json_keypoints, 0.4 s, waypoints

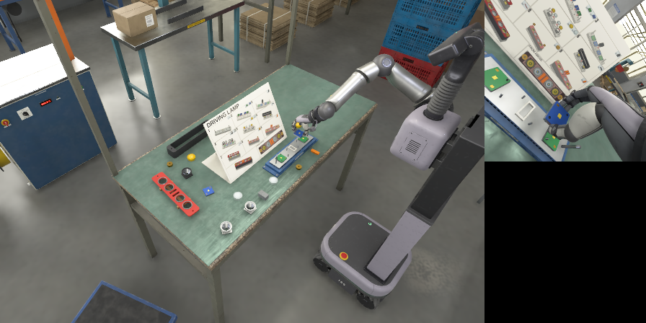R 496 155 913, 1 1 -100, 100 3 1, 34, tips 12 15 105, 20 62 106, 5 62 105, -8 36 47. Base. Camera -82 1148 1915, 47 -49 -74, -71 -70 1
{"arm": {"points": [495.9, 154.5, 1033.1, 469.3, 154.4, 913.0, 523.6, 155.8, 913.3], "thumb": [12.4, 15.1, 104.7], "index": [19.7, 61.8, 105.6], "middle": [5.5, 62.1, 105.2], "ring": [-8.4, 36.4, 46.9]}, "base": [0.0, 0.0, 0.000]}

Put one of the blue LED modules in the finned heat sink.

{"arm": {"points": [497.2, 152.7, 997.7, 477.7, 154.6, 877.7, 517.3, 155.5, 877.8], "thumb": [15.0, 41.0, 97.8], "index": [18.3, 49.4, 102.6], "middle": [4.6, 49.6, 101.4], "ring": [-8.4, 36.5, 46.9]}}
